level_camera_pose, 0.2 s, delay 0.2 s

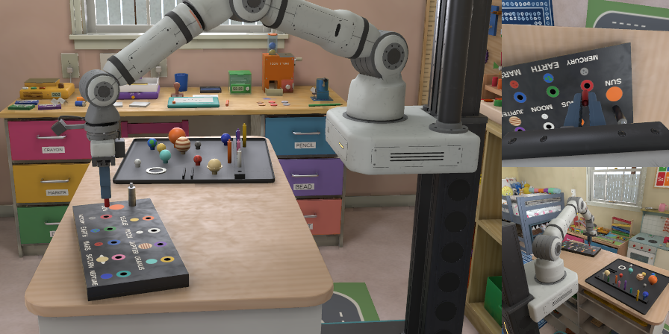R -308 467 1313, 0 100 0, -22 0 98, 10. Base. Camera 553, 0 30 95, 100 -1 0
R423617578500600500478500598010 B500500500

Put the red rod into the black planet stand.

R423619578500600500478500598000
